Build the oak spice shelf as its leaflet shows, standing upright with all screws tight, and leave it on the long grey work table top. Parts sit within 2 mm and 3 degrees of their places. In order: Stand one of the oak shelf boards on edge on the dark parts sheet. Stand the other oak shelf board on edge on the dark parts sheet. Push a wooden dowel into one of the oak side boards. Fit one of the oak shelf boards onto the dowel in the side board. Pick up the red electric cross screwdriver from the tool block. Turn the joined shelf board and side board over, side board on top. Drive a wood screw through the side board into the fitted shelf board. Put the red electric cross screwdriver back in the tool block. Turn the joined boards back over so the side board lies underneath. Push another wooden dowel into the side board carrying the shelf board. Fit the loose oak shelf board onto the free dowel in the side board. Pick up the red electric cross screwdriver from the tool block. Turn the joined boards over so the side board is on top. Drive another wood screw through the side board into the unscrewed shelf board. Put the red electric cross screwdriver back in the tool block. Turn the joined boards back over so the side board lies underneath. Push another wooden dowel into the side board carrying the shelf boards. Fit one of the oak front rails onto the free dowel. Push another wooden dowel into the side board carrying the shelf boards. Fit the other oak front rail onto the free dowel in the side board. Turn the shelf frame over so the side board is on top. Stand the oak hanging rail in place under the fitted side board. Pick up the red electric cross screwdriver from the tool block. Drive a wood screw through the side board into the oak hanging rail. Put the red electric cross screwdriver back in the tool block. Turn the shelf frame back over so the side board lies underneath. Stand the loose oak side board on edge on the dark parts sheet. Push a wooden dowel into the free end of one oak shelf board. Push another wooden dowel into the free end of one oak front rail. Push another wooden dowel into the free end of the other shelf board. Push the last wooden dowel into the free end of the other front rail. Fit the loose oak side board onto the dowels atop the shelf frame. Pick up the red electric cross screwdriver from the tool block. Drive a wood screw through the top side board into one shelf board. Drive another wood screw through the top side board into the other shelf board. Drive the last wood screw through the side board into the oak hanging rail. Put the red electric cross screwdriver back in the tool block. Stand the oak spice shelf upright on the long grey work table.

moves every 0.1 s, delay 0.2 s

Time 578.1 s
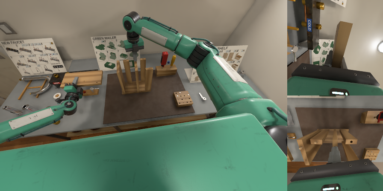C558 R487606389501600497595500532000e567568348 L389622362486500599500400500018e344581243 E491558

R502496499
R504487499
R513480500e509487501
R526482501501500501520e522479501
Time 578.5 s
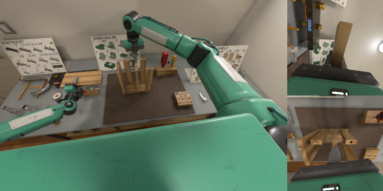C558 R487606388501600496595500531000e567568346 L389623361486501599500400501018e344581242 E491558

R543490503503501501500e539486497
R556499504506502501500e550498492
R558509494510502502500
R553516481512502503500
